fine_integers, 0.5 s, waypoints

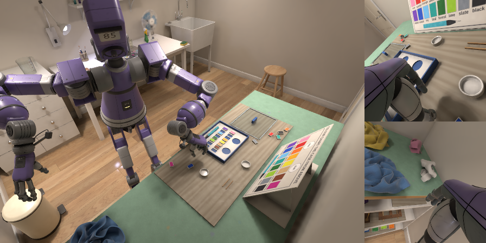R 312 -451 188, 0 0 -100, 91 -43 0, 96, tips 15 -12 123, 21 106 124, 4 106 125, -13 107 122. L 433 220 63, 0 0 -100, -26 -97 0, 21, tips 14 -21 124, 15 -72 126, 7 -43 74, -10 -40 66. Base. Camera 967 -173 854, -66 37 -65, 51 86 -3
31202,-45082,18763,26510,16832,6,9600,1495,-1208,12305,2110,10567,12423,396,10634,12532,-1253,10671,12162,43257,21994,6308,31118,-4116,80,2096,1444,-2149,12433,1513,-7184,12571,669,-4307,7425,-1001,-4037,6612,0,0,0

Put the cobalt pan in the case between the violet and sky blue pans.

31180,-45036,18791,26517,16842,22,9600,1492,-1200,12307,2112,10562,12425,393,10631,12533,-1256,10666,12164,44425,16096,5463,31399,302,21,2109,1457,-2081,12437,1508,-7168,12571,667,-4315,7443,-999,-4037,6621,4,4,4
